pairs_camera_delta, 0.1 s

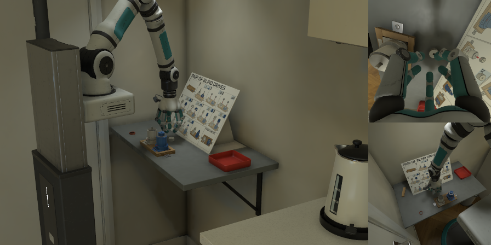R -63 26 2271, 1 95 30, 98 5 -18, 42, tips 0 -29 146, 28 -9 146, 17 24 146, -17 23 146, -27 -9 146. Base. Camera 792, -1 -95 -31

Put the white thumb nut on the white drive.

position x=+2 y=+9 z=+14 rotation rx=+0.4 ry=-6.2 rz=-2.0 grip=-1 thumb thumb_x=+0 thumb_y=+0 thumb_z=+0 index index_x=+0 index_y=+0 index_z=+0 middle middle_x=+0 middle_y=+0 middle_z=+0 ring ring_x=+0 ring_y=+0 ring_z=+0 little little_x=+0 little_y=+0 little_z=+0 | base forward=+0 left=+0 turn_left=+0.0
